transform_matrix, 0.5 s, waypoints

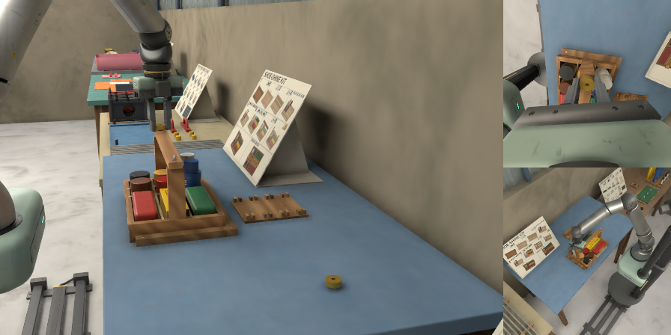R 407 342 176, 0 0 -100, 97 24 0, 27. Base. Camera 287 -945 441, 26 92 -28, 96 -27 0
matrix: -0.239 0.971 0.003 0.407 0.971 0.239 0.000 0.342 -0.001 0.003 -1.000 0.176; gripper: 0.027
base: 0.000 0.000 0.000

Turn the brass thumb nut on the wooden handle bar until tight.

matrix: 0.014 1.000 0.002 0.406 1.000 -0.014 -0.001 0.342 -0.001 0.002 -1.000 0.176; gripper: 0.000
